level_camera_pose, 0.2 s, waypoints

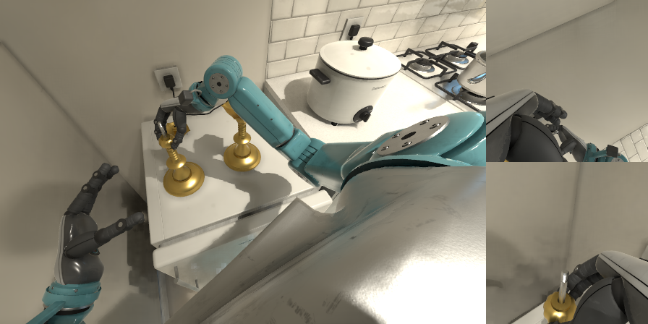R -192 374 351, -34 83 -43, -75 3 66, 33, tips 15 22 124, 24 71 126, 7 69 125. L -197 283 149, 69 -35 63, 67 0 -74, 96, tips 15 12 123, 21 -106 124, 4 -106 125. Base. Head -43 53. Camera 561, 0 80 60, 100 0 0
R452594338466583457425503566033t500500500i500500500m500500500 L451571287569465563567500426096t500500500i500500500m500500500 B500500500 E500500

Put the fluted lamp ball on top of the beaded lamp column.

R452593338466584458425503566031t500499500 L451571287570466563567499426096 E505497
